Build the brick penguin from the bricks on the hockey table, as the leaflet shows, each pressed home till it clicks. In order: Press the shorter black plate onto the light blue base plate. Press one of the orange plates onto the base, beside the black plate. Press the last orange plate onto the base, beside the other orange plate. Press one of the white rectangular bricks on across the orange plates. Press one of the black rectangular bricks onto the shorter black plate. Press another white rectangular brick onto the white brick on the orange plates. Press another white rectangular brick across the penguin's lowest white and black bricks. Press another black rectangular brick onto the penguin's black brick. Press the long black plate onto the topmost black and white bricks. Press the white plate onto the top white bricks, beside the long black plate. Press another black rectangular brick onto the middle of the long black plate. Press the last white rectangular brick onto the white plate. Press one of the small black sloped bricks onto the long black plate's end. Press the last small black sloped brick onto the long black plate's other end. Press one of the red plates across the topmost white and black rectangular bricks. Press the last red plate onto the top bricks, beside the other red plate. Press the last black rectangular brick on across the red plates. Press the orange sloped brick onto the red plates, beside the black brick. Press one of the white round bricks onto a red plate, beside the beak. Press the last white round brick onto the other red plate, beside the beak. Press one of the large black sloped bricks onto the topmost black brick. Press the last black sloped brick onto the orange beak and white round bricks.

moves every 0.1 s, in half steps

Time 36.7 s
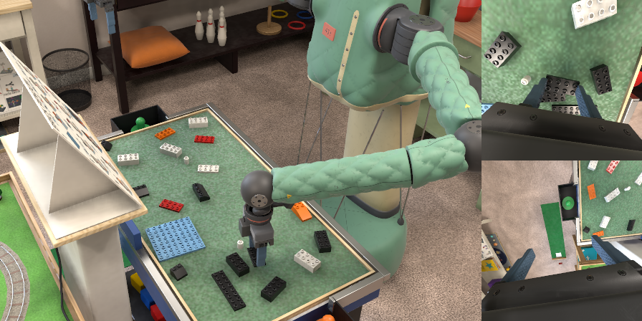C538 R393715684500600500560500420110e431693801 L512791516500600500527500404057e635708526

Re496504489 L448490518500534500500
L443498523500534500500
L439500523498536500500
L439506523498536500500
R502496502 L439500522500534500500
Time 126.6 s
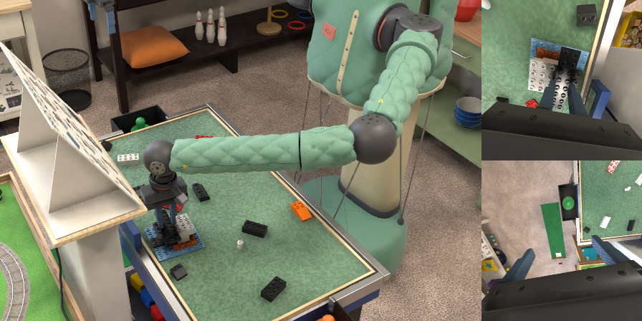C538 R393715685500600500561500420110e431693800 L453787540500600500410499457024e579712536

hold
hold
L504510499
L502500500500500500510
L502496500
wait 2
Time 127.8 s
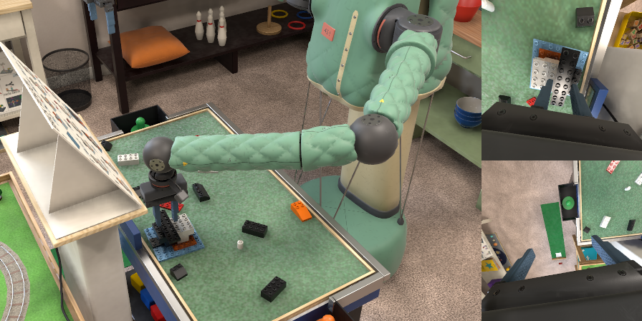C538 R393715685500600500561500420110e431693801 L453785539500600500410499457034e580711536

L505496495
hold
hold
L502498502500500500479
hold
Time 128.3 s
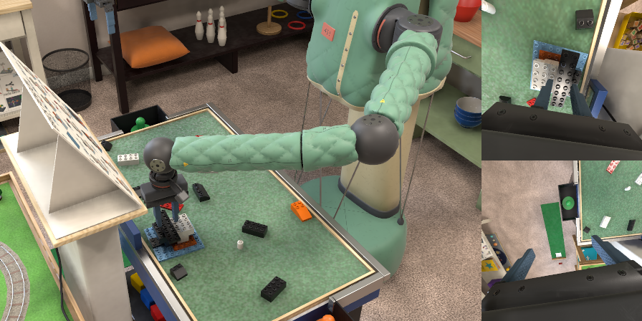C538 R393715685500600500561500420110e431693801 L453784539500600500410500457034e580711536

L502498500
hold
hold
L504504499
L504512499e483510507
L502518500
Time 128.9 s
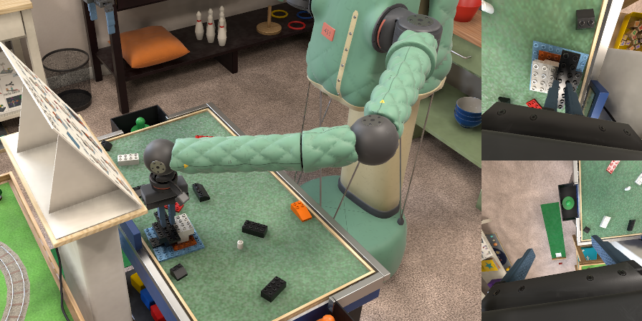C538 R393715685500600500561500420110e431693801 L454786539500600500410500457013e580712536

L502520502
L502522502
hold
hold
hold
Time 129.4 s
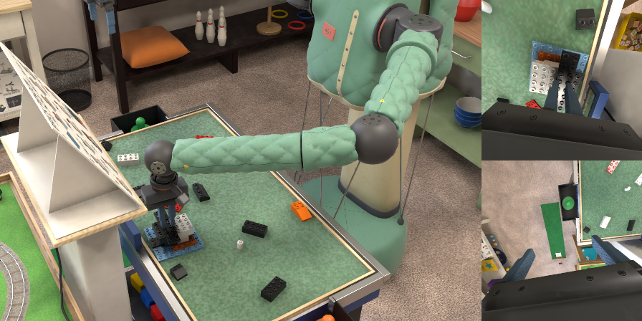C538 R393715685500600500561500420110e431693801 L454786539499600499410499457013e580712536

hold
L502506502
L502494502
L503486508502502500500
L507480515500504500500
L513478528500508500500
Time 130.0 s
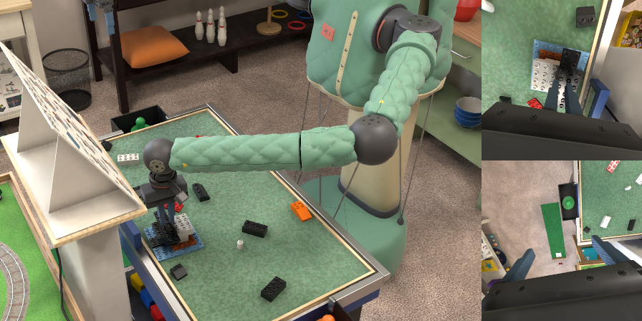C538 R392716684500600500560500420110e431693801 L453785540500600500409500459013e580711536

L516480540500512500500e492498503
L518488556500512500500e496494503
L521496567500512500500
L527504580500514500500
L529508592502514500540
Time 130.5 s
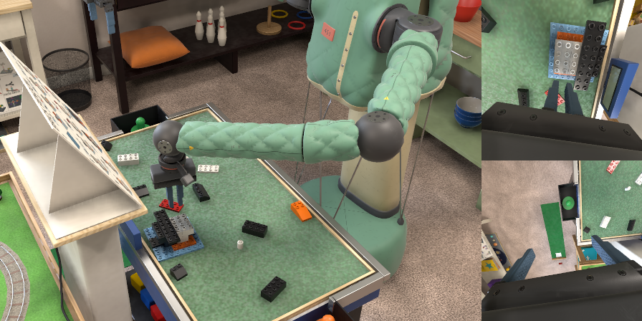C538 R393716685500600500561500420110e431693801 L458783556500600499405500470013e583709535

L533510600502514500540e489512504
L533510600500512500540e487508505
Re495496487 L531510600500512500536e481508508
L531512602502514500500e479514508
Re495510487 L531512602502514500500e475514509
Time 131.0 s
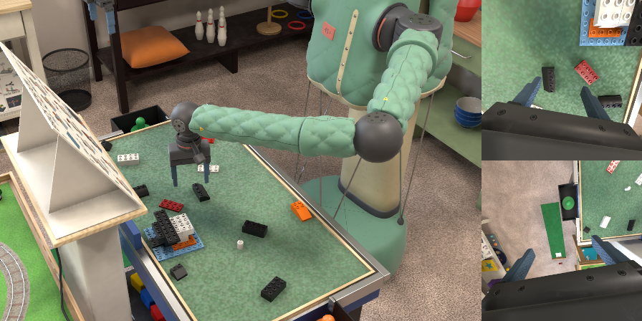C538 R393716685500600500561500420110e432692801 L467787584500600500402500482077e582710535

L531508600500514500500e472512511
L529512592500514500500e470516512
L528514586502512500500e466514514
L523514571502512500500
L520514563500514500500
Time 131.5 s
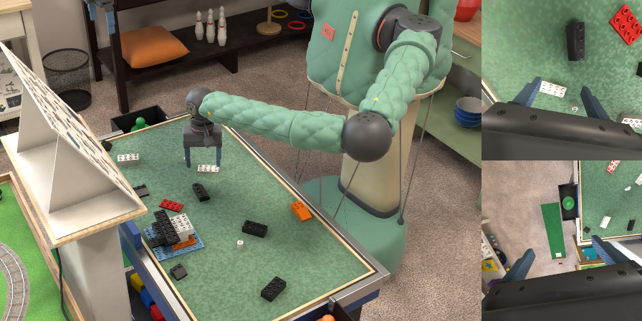C538 R393715685500600500561500420110e431692801 L474791609500600500400500494077e576711538

L517516546500514500500
L514516534502512500500
L507510517
L503502506500502500500
hold
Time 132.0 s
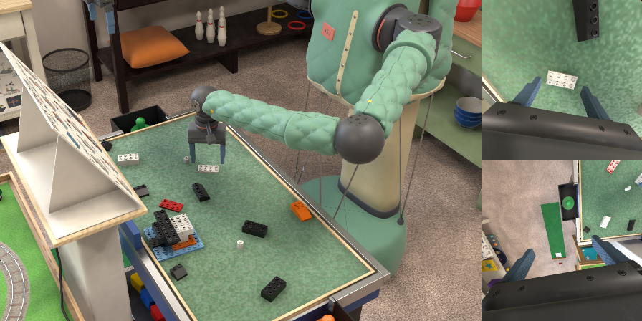C538 R393715684500600500561500420110e431692801 L476794616500600500400500503077e573714539

hold
L502508498
L501518496
L501522496
L502522498
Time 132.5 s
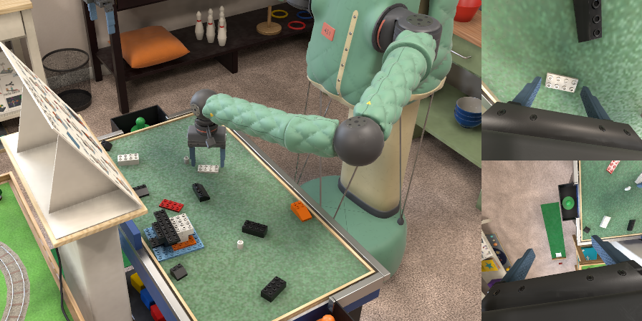C538 R393715685500600500561500420110e431692801 L476798616500600500400500503077e573716539

L502518500
L502514500
hold
hold
L502496502500502500460
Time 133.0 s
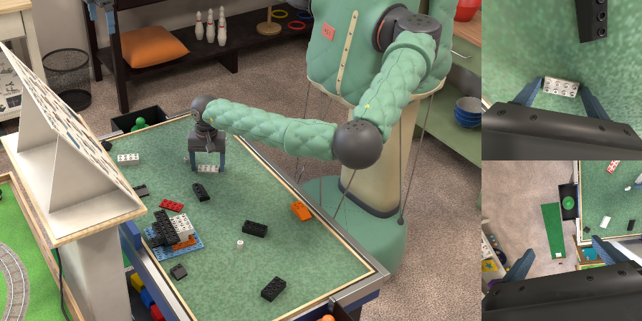C538 R393715685500600500561500420110e431692801 L476801616500600500400500503077e573718539

L504498501500502500460
L504498499500500500460
L502498500500500500490
L502498500500500502490e494502503
L502498500500500502490e494502503
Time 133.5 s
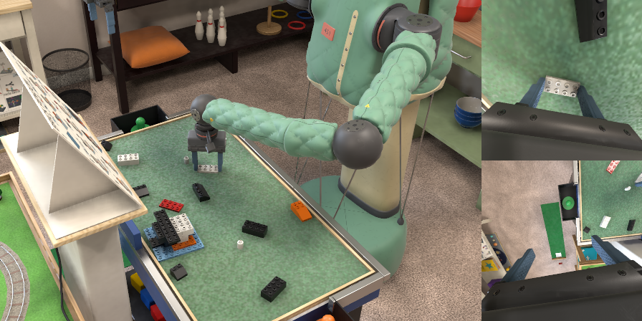C538 R393715685500600500561500420110e431692801 L476801616500600500400500504063e573718539

Le492502503
hold
hold
hold
hold
hold
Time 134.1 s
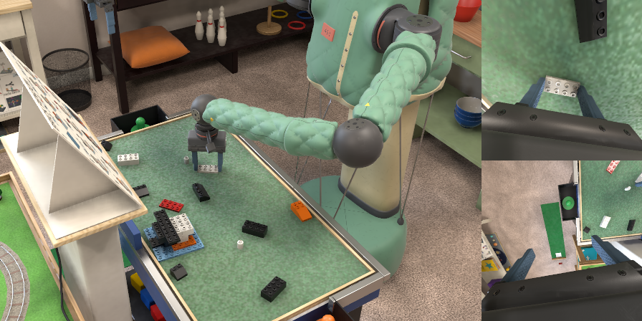C538 R393715685500600500561500420110e431692801 L476801616500600500400500504063e572717539

hold
L501490494500502500500
L499478486500508500500
L497466474500518500500
L495462462500526500500
L492460449500530500500
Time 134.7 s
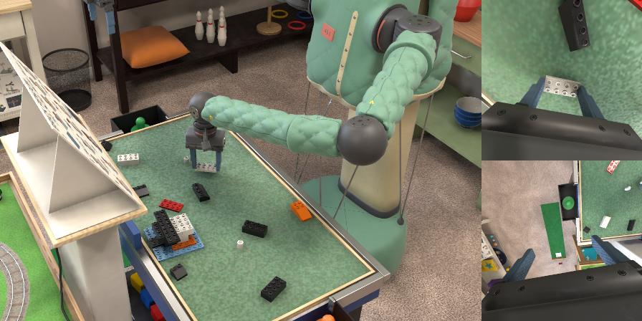C538 R393716685500600500561500420110e431692801 L475797612500600500401500513063e575714538

L490464437500530500500
L485470421500532500500
L484478412500532500500e517494493
L482482404498530500500e517494493
L482482406498530502500e511494496
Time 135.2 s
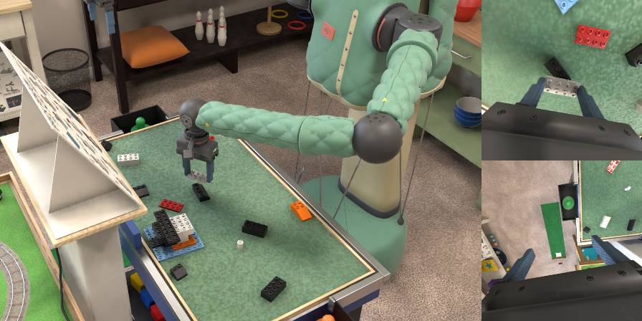C538 R393715684500600500561500420110e431692801 L470789588500600500410500544063e583710535

L484484405500530500500
L484480403500530500500
L482480404500532500500
L485482407498532502500
L486484413498530502500e494500501
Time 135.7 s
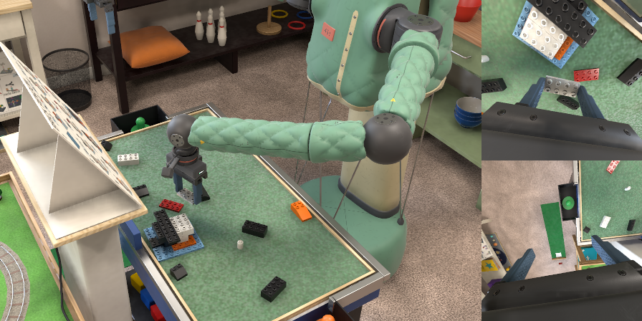C538 R393715685500600500561500420110e431692801 L465785565500600501425500567063e587709533

Re495506487 L487484419498530500500
L489490429498530500500e485506505
Re495512485 L491502443500530500500e483512505
L492500459500530502500e481508506
Re495512485 L496510470500526500500e481518506
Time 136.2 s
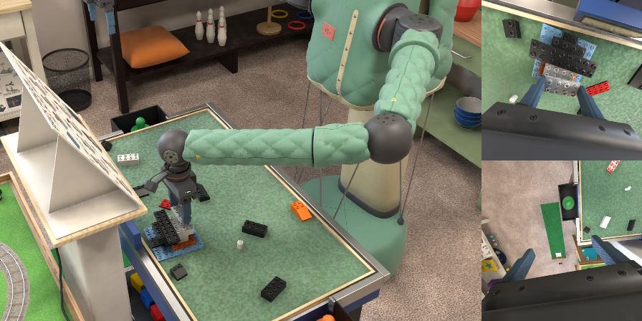C538 R393716685500600500561500420110e432692801 L462784545500600500450500587063e587709533

L496506480498518500500
L501512492
L500508498500502502500
L502508500
hold
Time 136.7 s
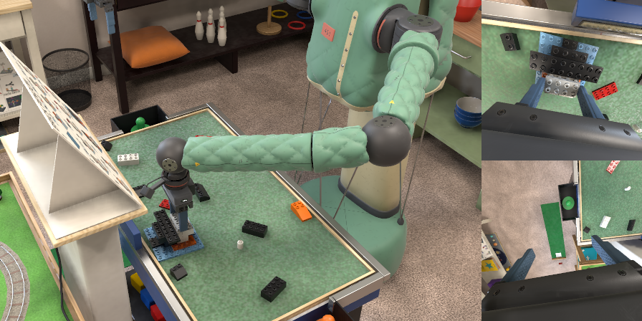C538 R393715685500600500561500420110e432692801 L461787542500600500458500591063e586711533

L502498500
hold
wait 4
L500498498
L498498498
hold
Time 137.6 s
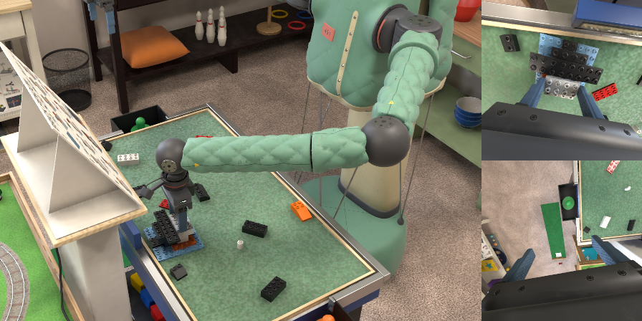C538 R393715685500600500561500420110e432692801 L460787542500600500457500590063e586711534

L500496500
L502498500
L502502500
L502508500
L502512500
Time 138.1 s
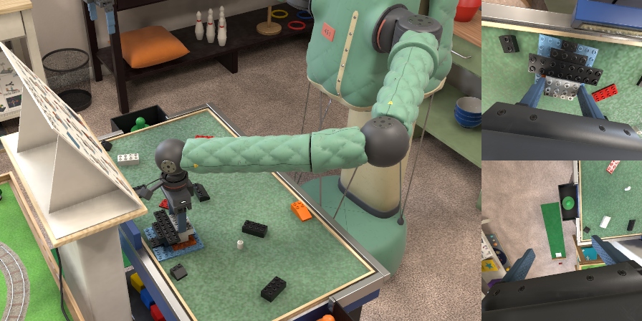C538 R393715685500600500561500420110e431692801 L460788542500600500458500591063e585711534

L502518500
L502524500
hold
hold
hold
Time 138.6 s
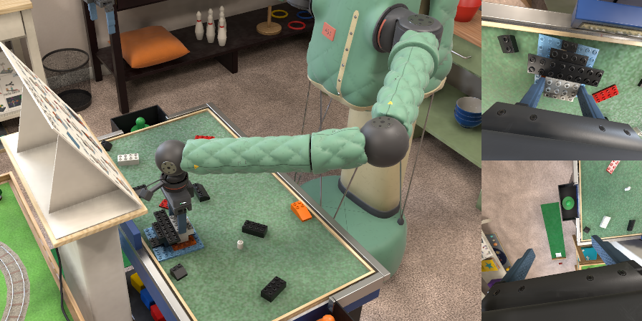C538 R393715685500600500561500420110e431692801 L460789542499600500458500591063e585712534

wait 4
L504508499
L504500499500500500510
L504498499
hold
hold
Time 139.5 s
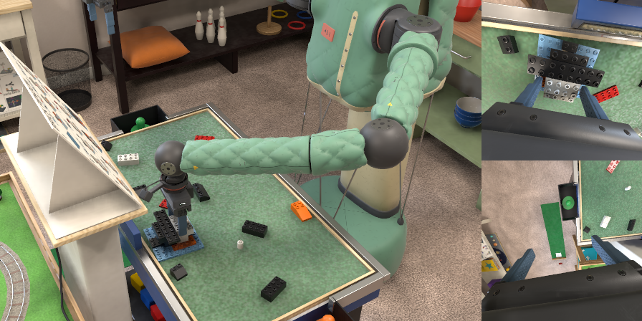C538 R392716684500600500560500420110e431692801 L460789542500600500458500591073e586712534

L504492501500500500500
L502488502
L502482500e483496505
L507474495500498500500e489492504
L515470491500496500500e496494501
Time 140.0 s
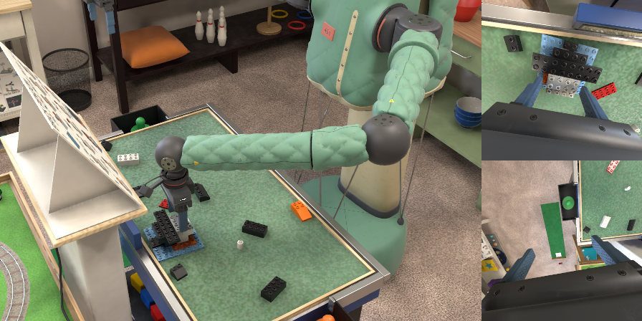C538 R393716685500600500561500420110e431692801 L461785541500600500457500590073e586710534

Re493510483 L528474485500492500500e510498498
L538480475500488500472e523496494
Re495508485 L550494464500486500500e532506488
L561500456500486500500e540512486
Re496496489 L574508450500486500500e554510484
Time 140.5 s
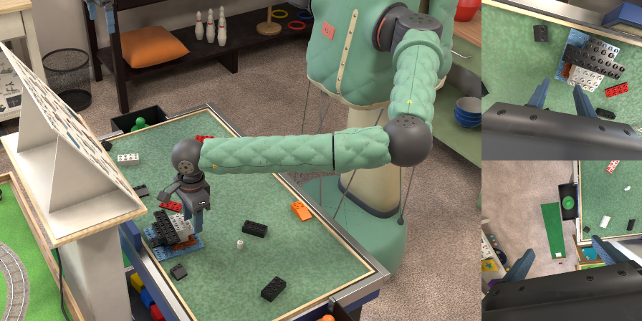C538 R393715684500600500561500420110e431692801 L473782532500600500446500584045e597708530

L585514442500486500500e562514484
Re495510485 L586514439502486500500e566516486
L586508437500486500500e567508490
L590516437500486500500e568514492
L590508437500486500500e566508494
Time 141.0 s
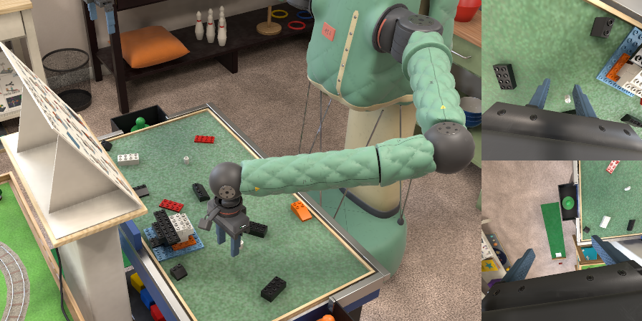C538 R393715684500600500561500420110e431692801 L497786515500600500436500576045e620710526

L592512436500486500500e566514496
L583510442500486500500e555514498
L577512445500486500500e547508501
L569516453500486500500
L552514464500486500500
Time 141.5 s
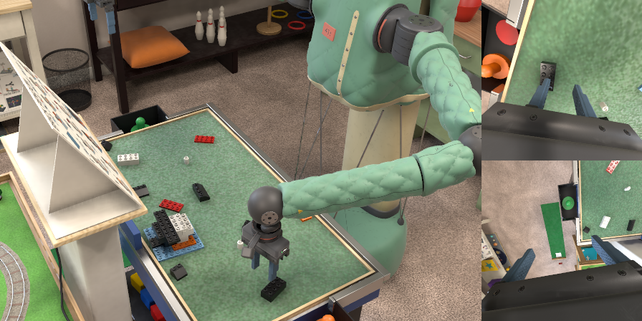C538 R393715684500600500560500420110e431692801 L518791500499600500426500567045e639711526

L540512474500488500500
L527512483500490500500
L517512491500492498500
L508506497
L504500499500498500500
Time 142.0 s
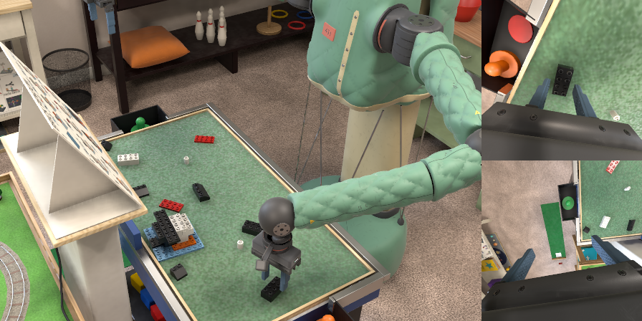C538 R393715684500600500561500420110e431692801 L523794496500600500421500562045e644713526

hold
hold
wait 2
L499496504
hold
hold
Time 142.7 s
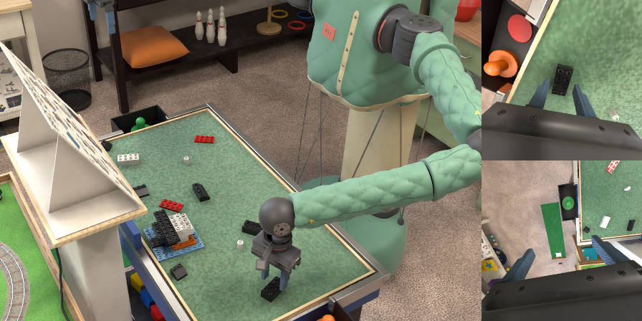C538 R393715684500600500561500420110e431692801 L522794497500600500421500561045e644713526

L500498502
hold
L500498502
L500508502
L500520500
L500526500
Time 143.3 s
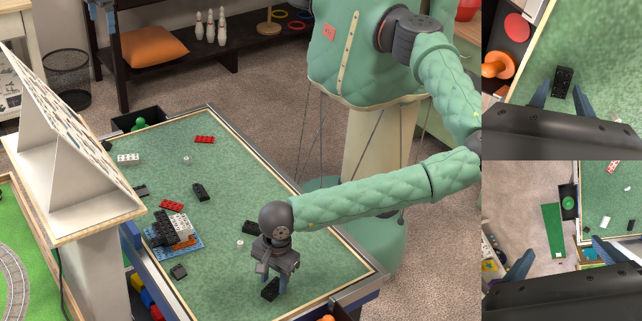C538 R393715684500600500561500420110e431692801 L522798497500600500421500561045e643714526

L500522500e477504498
Re495506487 Le480502500
hold
L502496502
L502498502500500500460
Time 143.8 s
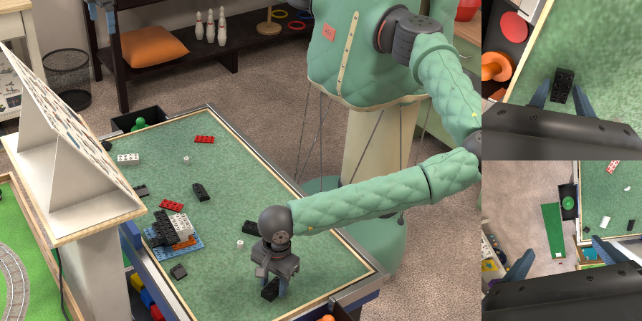C538 R393715684500600500561500420110e431693801 L522800497500600500421500561045e643715526

L502498502500500500460
L500498502500500500462
hold
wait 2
L497490505500498500500
L489480508500492500500
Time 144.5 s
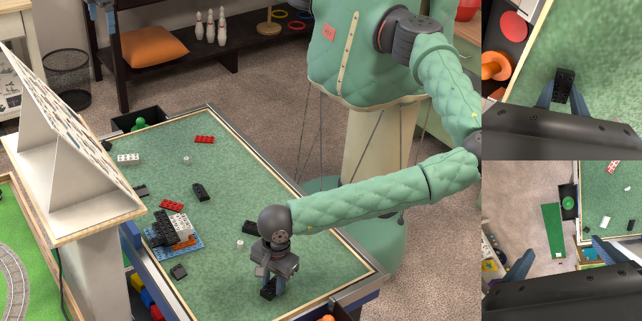C538 R393715684500600500561500420110e431693801 L522800497500600500421500561031e642714526

L477472517500482500500
L466468525500474500500
L451466531500470500500
L438466540500468500500
L425468546500468500500e418492499
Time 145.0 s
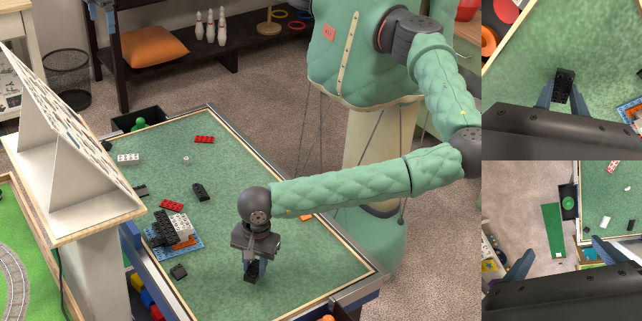C538 R393715684500600500560500420110e431693801 L510792504500600500408500540031e634713526

L418470552498470500500e409488503
L413470557498470500500e405494505
L411472557500468500500e404496510
L413472555500470500500e399494513
L411470557500470500500e399494517
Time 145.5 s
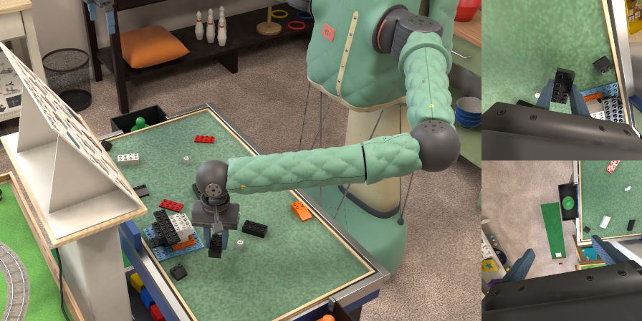C538 R393716684500600500561500420110e431693801 L487785518500600500401500512031e612709527

L411470557500468502500e402496520
Re495504487 L415472555500468502500e400500521
L418474552500470500500e401500526
L426478548500470500500e405502528
L438492540500470502500e420508527
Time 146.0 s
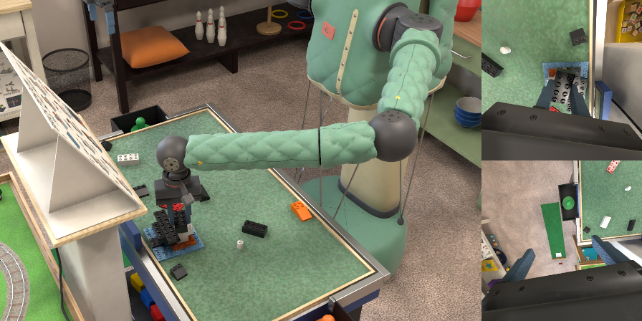C538 R393716685500600500560500420110e431692801 L463779533501600500402501482031e589707533

L449498532498470502500
L464506523500470500500
L473508519500474500500
L487518508500482502500
L497518505500492502500
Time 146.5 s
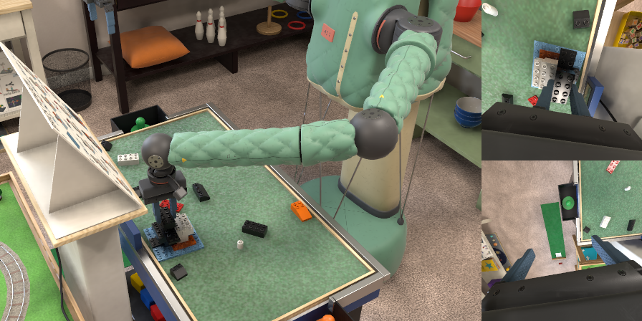C538 R393715685500600500561500420110e431693801 L453781539500600500409500459031e579708536

L502514500
L502510500
hold
hold
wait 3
L504498499
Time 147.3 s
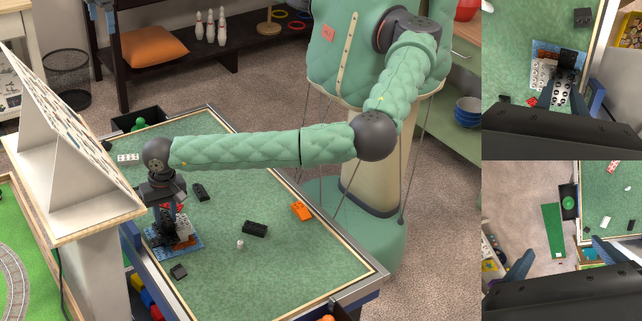C538 R393715685500600500561500420110e431693801 L453784539500600500409500458031e579709536

hold
L504498499
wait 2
L504498499
L504502499
L502508500500498500500
